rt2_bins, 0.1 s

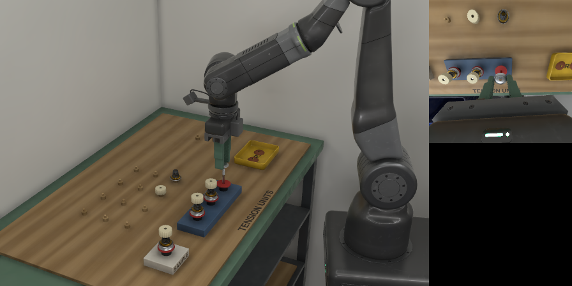R 429 -69 110, 0 1 -100, -25 -97 -1, 28. Camera 285 1140 780, 12 -88 -46, -99 -14 0

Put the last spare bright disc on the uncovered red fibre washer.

0 127 128 127 128 128 128 212
